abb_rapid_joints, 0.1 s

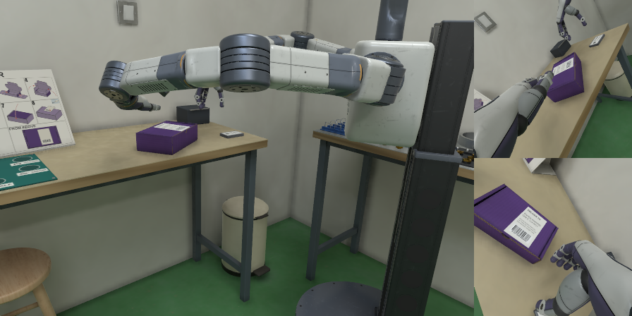R joints 105 32 -103 88 79 -69 57, 637 -122 962, -14 -1 -99, 99 5 -14, 69, tips 15 5 124, 21 89 126, 4 89 126, -13 90 122, -28 92 108. L joints 100 47 -114 58 -21 58 101, 678 276 942, 12 -28 -95, -37 88 -30, 28, tips 55 -104 74, 26 -141 100, 4 -153 102, -18 -145 97, -40 -123 85. Torso joints 614. Camera 98 1114 1186, 31 -90 -31, -94 -34 3
T_ROB_R: MoveAbsJ [105.4,31.8,-103.2,88.2,79.3,-68.6,56.6], vmax, fine, tool0;
T_ROB_R: g_MoveTo 69.2;
T_ROB_R: Set_thumb [14.8,4.6,124.4];
T_ROB_R: Set_index [21.3,88.7,125.5];
T_ROB_R: Set_middle [4.1,89.0,125.5];
T_ROB_R: Set_ring [-12.6,89.8,121.8];
T_ROB_R: Set_little [-27.5,91.8,108.3];
T_ROB_L: MoveAbsJ [99.8,46.5,-113.7,58.4,-20.7,58.1,100.6], vmax, fine, tool0;
T_ROB_L: g_MoveTo 28.2;
T_ROB_L: Set_thumb [55.2,-103.7,74.4];
T_ROB_L: Set_index [26.2,-140.8,100.4];
T_ROB_L: Set_middle [4.2,-153.0,101.8];
T_ROB_L: Set_ring [-17.7,-144.6,97.3];
T_ROB_L: Set_little [-39.8,-123.2,85.1];
Set_torso [614.2];

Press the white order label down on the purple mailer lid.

Stop;
